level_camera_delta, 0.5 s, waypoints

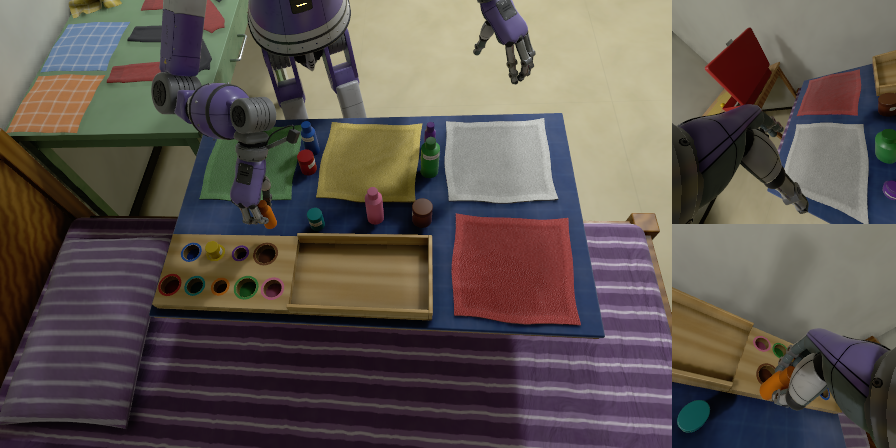R -279 862 557, 0 100 0, -37 0 -93, 21, tips 14 25 124, 25 62 125, 6 60 125, -10 43 55. L 249 750 822, 0 100 0, -57 0 82, 96, tips 15 12 123, 21 -106 124, 4 -106 125, -13 -107 122. Base. Camera 992, -12 85 51, 99 13 0

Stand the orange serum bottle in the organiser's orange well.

R435503431499482499485t504518495i498490497m500495498r500499501 L500500500 B500500500
